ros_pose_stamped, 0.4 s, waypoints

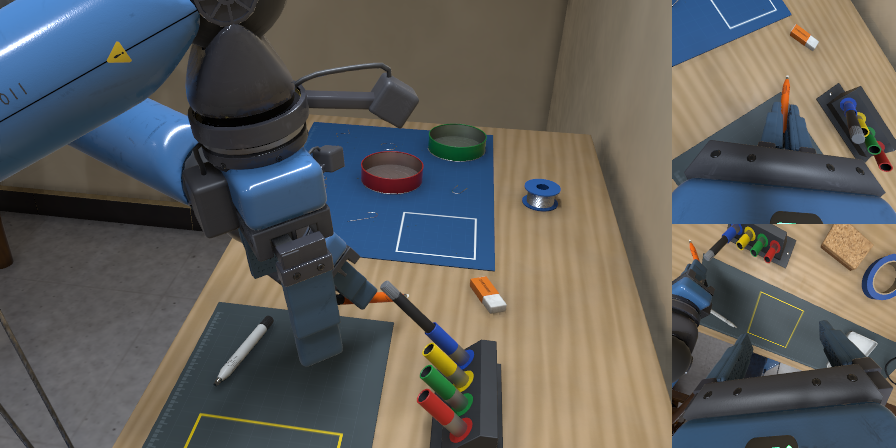R 478 -36 240, 12 8 -99, 56 -83 0, 94. L 490 201 72, 49 39 -78, 72 -68 11, 11. Camera 581 -415 542, -16 84 -53, 98 18 0
right_pose: {position: {x: 0.4778, y: -0.0357, z: 0.2398}, orientation: {x: -0.954, y: -0.290, z: -0.069, w: 0.022}}
right_gripper: {position: 0.0940}
left_pose: {position: {x: 0.4897, y: 0.2009, z: 0.0715}, orientation: {x: -0.860, y: -0.389, z: -0.320, w: 0.082}}
left_gripper: {position: 0.0108}

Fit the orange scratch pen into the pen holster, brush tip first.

right_pose: {position: {x: 0.4780, y: -0.0356, z: 0.2397}, orientation: {x: -0.954, y: -0.290, z: -0.069, w: 0.022}}
left_pose: {position: {x: 0.4907, y: 0.1178, z: 0.1216}, orientation: {x: -0.923, y: -0.320, z: -0.193, w: -0.096}}
left_gripper: {position: 0.0001}
